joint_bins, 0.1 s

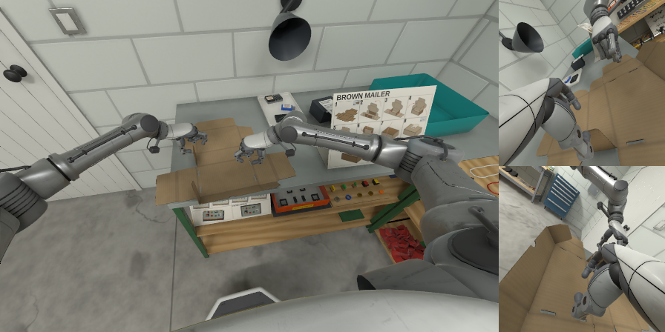R joints 43 52 -55 107 85 -43 -29, 605 -120 859, 7 20 -98, 23 95 21, 18, tips 16 27 122, 18 74 122, 7 47 78, -11 43 69. L joints 57 39 -60 81 97 -40 -38, 721 62 866, 9 -25 -96, -29 92 -26, 29, tips 14 -19 123, 17 -81 123, 7 -47 80, -11 -43 72. Torso joints 749. Base. Head -13 51. Camera 131 -16 1442, 61 -14 -78, -23 -97 0

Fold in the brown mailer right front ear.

115 138 138 134 141 140 116 64 128 120 129 127 136 130 128 128 129 128 128 129 131 133 118 145 97 131 172 71 128 128 128 128 128 128 128 128 128 128 128 128 128 128 128 128 128 128
